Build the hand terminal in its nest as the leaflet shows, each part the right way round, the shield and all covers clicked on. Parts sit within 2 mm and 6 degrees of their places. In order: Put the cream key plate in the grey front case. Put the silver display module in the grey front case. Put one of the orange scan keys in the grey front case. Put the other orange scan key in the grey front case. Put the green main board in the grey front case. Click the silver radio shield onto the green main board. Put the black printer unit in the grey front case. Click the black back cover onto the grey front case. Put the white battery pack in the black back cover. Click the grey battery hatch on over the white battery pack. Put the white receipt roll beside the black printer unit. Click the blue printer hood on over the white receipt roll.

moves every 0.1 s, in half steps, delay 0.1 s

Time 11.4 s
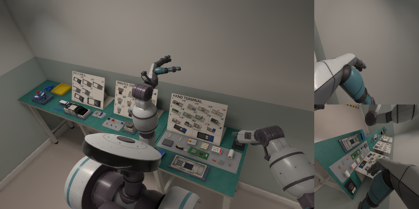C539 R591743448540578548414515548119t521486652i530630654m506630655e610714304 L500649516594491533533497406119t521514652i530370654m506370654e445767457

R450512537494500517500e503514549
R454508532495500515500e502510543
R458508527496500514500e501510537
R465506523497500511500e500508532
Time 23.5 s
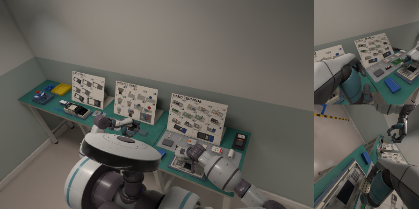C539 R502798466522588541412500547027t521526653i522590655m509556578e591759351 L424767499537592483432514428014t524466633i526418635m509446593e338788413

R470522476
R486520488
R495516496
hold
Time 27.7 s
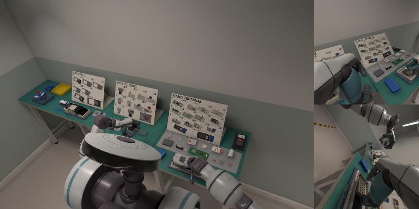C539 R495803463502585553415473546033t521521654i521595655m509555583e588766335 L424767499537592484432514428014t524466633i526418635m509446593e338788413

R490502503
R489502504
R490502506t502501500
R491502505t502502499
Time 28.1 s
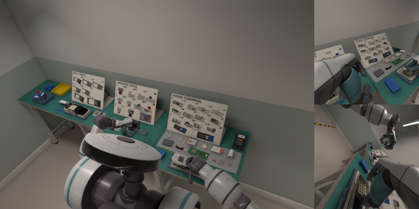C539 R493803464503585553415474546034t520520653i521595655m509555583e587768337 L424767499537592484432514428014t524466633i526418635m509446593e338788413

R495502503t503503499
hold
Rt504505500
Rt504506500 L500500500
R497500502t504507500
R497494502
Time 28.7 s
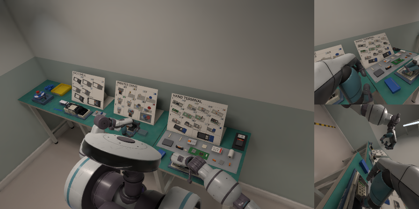C539 R493803464503585553415474546036t520519653i521595655m509555583e586768338 L424767499537592484432514428014t524466633i526418635m509446593e338788413

R498486501t504508500
R497478499e510486508
R496476500t503508500e508486509
R497484502t503507500e503494505
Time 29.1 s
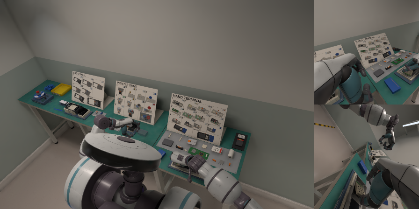C539 R492800464503585553415474546032t522523653i521595655m509555583e587767339 L424767499537592484432514428014t524466633i526418635m509446593e338788413

R498492501e501498502
Rt501502500
hold
Rt499496500i500501500
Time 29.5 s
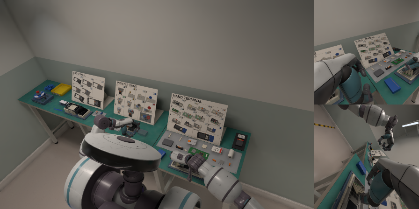C539 R492798464502585553415473546028t523526653i521595655m509555583e588766340 L424767499537592483432514428014t524466633i526418635m509446593e338788413

Rt512504501i500513500m500498507
Rt546526494i504543493m499504538
Rt564555475i508561481m497550569
Rt558583453i510563468m497619546
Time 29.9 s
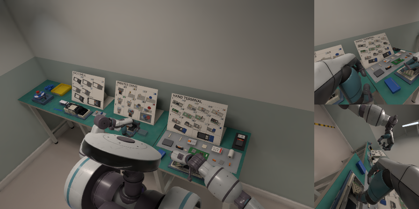C539 R494798465503585553415474546047t542521656i523623652m509553608e588766339 L425767499537592484432514428014t524466633i526418635m509446593e338788413

Rt519606438i511537477m498622507
Rt504590442i509515488m502578478
Rt496585442i506507492m501525483
Rt482582447m501511490
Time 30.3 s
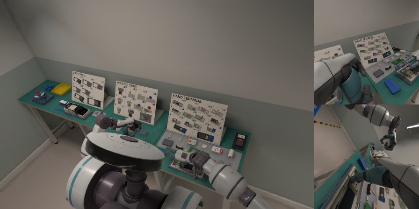C539 R500799466505584554411479541103t579553643i536672626m506681635e592760341 L426767499536592483432513428014t524466633i526418635m509446593e339788413

Rt476578449m500508492
R487494498500502500500t468577449 L487500498 B500500500
Rt461578447
Rt459561455
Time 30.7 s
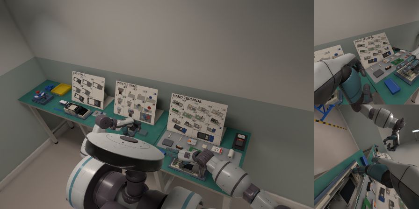C539 R504798466505583555407484532053t579610612i538677620m506689626e596753342 L426767499536592483432514428014t524466633i526418635m509446593e338788413

Rt497507490
Rt512498499
Rt512497500
Rt506498501
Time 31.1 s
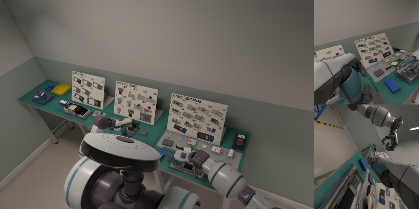C539 R499799466505584554410481539032t565631592i538677619m506690626e593758342 L424767499537592484432514428014t524466633i526418635m509446593e338788413

hold
R496500500t502499500
Rt504499499
R507496496497500499500
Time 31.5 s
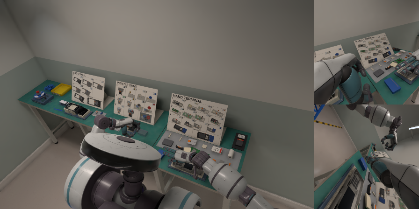C539 R499799466506584554411480540035t572628592i538677619m506690626e593758341 L425767499537592483432514428014t524466633i526418635m509446593e338788413

R514490492494498497500t499500500
R529490485485498495500t501499500
R546494475477500493500t499500500
R566500463467502492500
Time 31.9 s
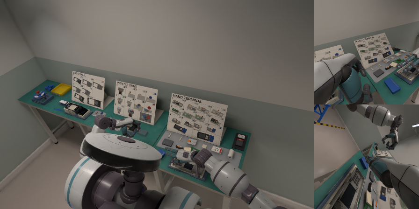C539 R506797462509589545410488541035t573628591i538677619m506690626e597752341 L425767499537592483432514428014t524466633i526418635m509446593e338788413

R579510453457504490500
R579522453455506491500
R569532459463506492500
R549538473474504495500
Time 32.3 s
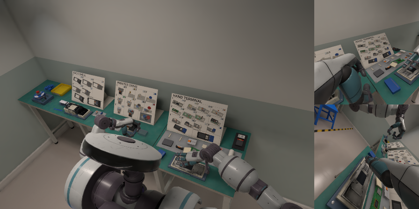C539 R520801452515597521410504544035t572628591i538677619m506690626e601744340 L425767499537592483432514428014t524466633i526418635m509446593e339788413

R530540484482504497500
R514534492
R503522498
R500512500
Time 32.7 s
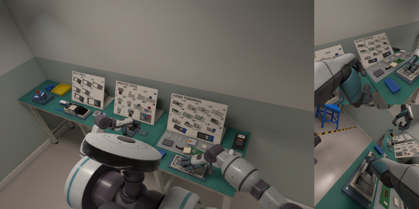C539 R526808449517598511411511545035t572628591i538677619m506690626e602743339 L425767499537592483432514428014t524466633i526418635m509446593e338788413

R500510500
R500510500
R500510500
hold
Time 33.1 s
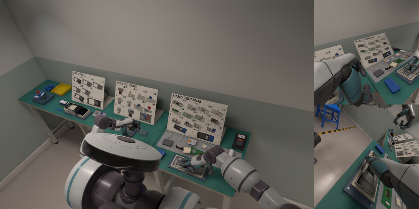C539 R526811449517598511411510545035t572628591i537678619m506690626e601745339 L425767499537592483432514428014t524466633i526418635m509446593e338788413

hold
R505504497m501500500
R509502495
R512502493m501500500
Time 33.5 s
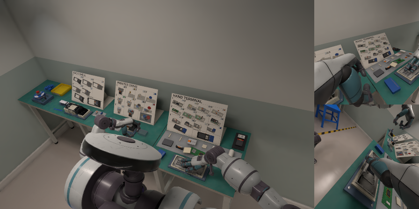C539 R526811449517598511411510545036t572628591i537678618m506690625e601745339 L425767499537592483432514428014t524466633i526418635m509446593e338788413

R512502493i500499502
R512502493
R513502495i501498503
R515502494i501499501
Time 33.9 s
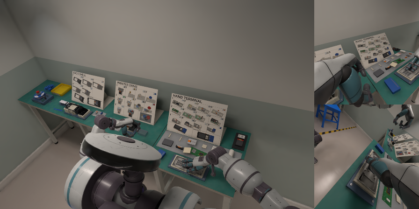C539 R529811447517598511411510545037t572628591i537678619m507692623e602744337 L425767499537592483432514428014t524466633i526418635m509446593e338788413

R513502495i501499501
R509502495i500500499m499497503
hold
R500496500m499495505
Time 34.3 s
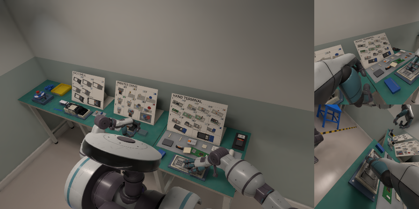C539 R531811446517598511411510545036t572628591i538677620m507692623e603743334 L425767499537592483432514428014t524466633i526418635m509446593e339788413

R501488502m499495505
R501478502m499496505e507484508
R500472500m499499502
R500478500m500502499
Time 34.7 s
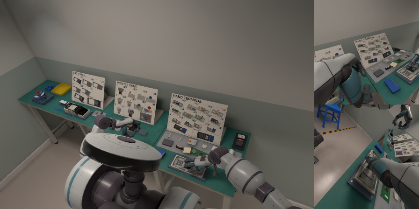C539 R531807446517598511411511545034t572628591i538677619m506687628e604740335 L425767499537592483432514428014t524466633i526418635m509446593e338788413

R500490500m500502498
hold
hold
R500492500
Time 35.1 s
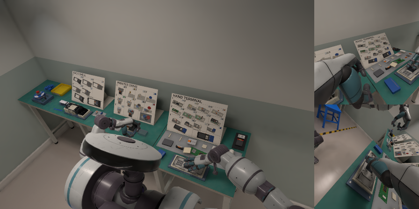C539 R531805446517598511411511545035t572628591i538677619m506689626e604740335 L425767499537592483432514428014t524466633i526418635m509446593e338788413

R500482500
R500472500
R500472500
R500482500
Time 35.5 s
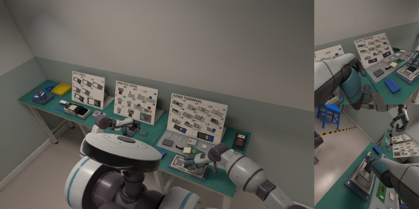C539 R531800446518598511411511545035t572628591i538677619m506689626e605738335 L425767499537592483432514428014t524466633i526418635m509446593e338788413

hold
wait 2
Rt513491505i497494507m500491509
Rt528461525i491485516m499449528
Rt518425547i487466527m500391513
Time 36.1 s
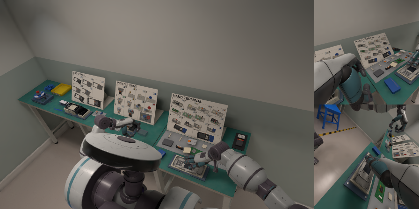C539 R531800446518598511411511545035t575627593i537676621m506688628e605738336 L425767499537592483432514428014t524466633i526418635m509446593e338788413

Rt476397556i489465524m502384465
Rt429396538i492474515m503422443
Rt437433516i497483507
Rt457465499m501495486
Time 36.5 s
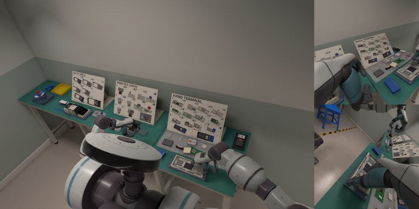C539 R531800446518598511411511545056t566523653i523639649m507560612e605738336 L425767499537592483432514428014t524466633i526418635m509446593e338788413

Rt485486497i500495502m501499493
Rt492493498
Rm500500496
R498498501t497502501i499497501
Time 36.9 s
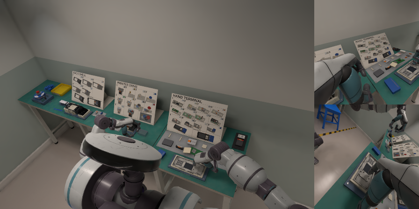C539 R531800446518598511411511545084t523487652i522628653m509554594e605738336 L425767499537592483432514428014t524466633i526418635m509446593e338788413

R498492504498504501500t499506501i499493501
R496486509495508503500t500510501i500490501
R493484520490518506500t500512501i500490500
R488484530486526511500t500511500i500490500
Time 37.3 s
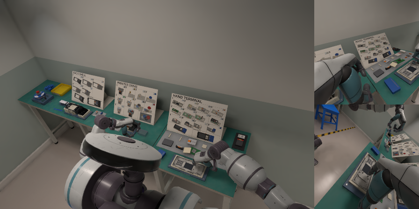C539 R530798447516598507413511549073t522493653i522619654m508554593e604738339 L425767499537592483432514428014t524466633i526418635m509446593e338788413

R485486541481536516500t500507500i500490500
R484488547479544519500i500490500
R481492551479546524500t500501498i500490500
R481494551483546526500t500504500i500494500e485514534
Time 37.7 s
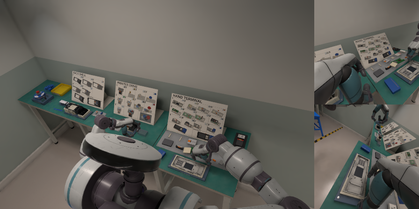C539 R527795454506599491427510567058t522503654i522608654m508554593e602740346 L425767499536592483432514428014t524466633i526418635m509446593e338788413

R483498550484548528500t500508500i500494500
R485498549487548529500t500510500i500495500
R484502547489548529500t500511500
R482504545492548530500t500501500i500497500
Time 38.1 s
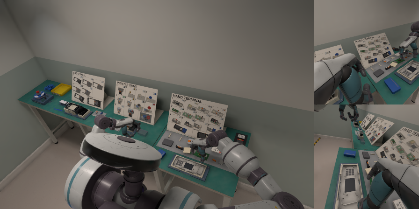C539 R522794465480596480453508588047t522510653i522599654m508554593e598744352 L425767499536592483432514428014t524466633i526418635m509446593e338788413

R484508544493548532500t500504500i501493500m500500497
R481508543499548533500t500501500i500499500m501500500
R481510543501548534500t500505500i500501500m500500501
R481514539503548533500i499503500
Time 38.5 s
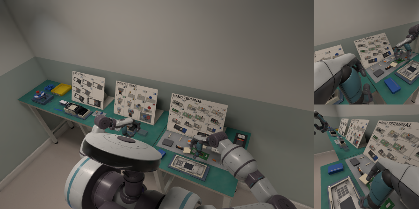C539 R517794475451586487486507599038t522515653i522594655m509554591e594752352 L425767499537592483432514428014t524466633i526418635m509446593e338788413

R482516536507544531500e476546475
R482518532509540527500
R484520528509534523500
R486526520507528517500
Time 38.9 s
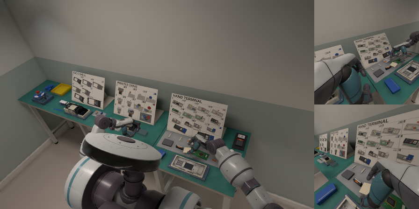C539 R512797485432573508517505598037t522519653i521597655m508554593e589762348 L425767499537592483432514428014t524466633i526418635m509446593e338788413

R491526512505518509500
R495524503504508502500
R500514500503502501500
hold
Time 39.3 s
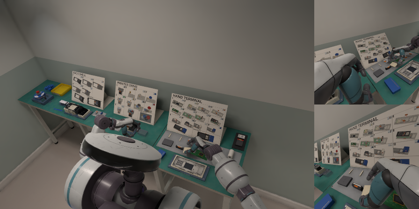C539 R510802488428566520530505595037t522519653i521597655m508554593e584770345 L425767499537592483432514428014t524466633i526418635m509446593e339788413

hold
hold
R498510501502500499500
R497518499
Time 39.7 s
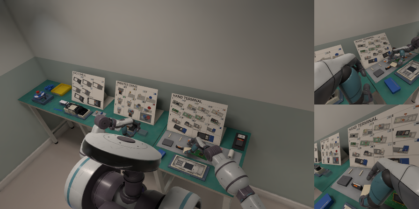C539 R510802488428566520530504595037t522519653i521597655m508554593e584770345 L425767499537592483432514428014t524466633i526418635m509446593e339788413

R499518498
R500512500
R500512500
R500512500
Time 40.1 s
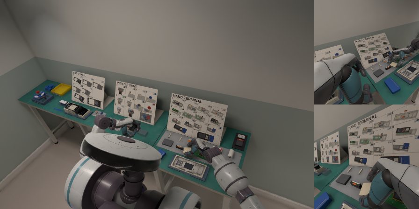C539 R510806488428566520530503595037t522519653i521597655m508554593e583771344 L425767499537592483432514428014t524466633i526418635m509446593e339788413

R500510500
R500508500
hold
R500502500
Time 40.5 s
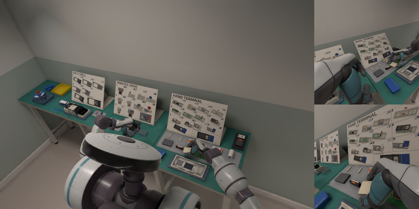C539 R510808488428566521530503595037t522519653i521597655m508554593e582772344 L425767499537592483432514428014t524466633i526418635m509446593e339788413

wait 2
Rt499502500i500498500
Rt500505500i501495500
hold
Rt500504500i500495500
Rt500504500i500495500
